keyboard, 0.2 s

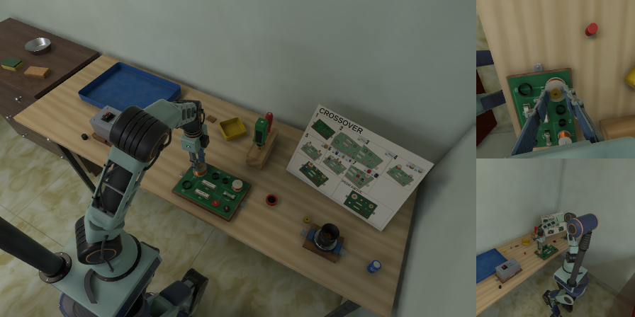R -146 932 680, 1 100 0, 36 0 93, 36. Base. Camera 1010, 1 80 60, 100 -1 0

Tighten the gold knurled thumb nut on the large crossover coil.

> q23
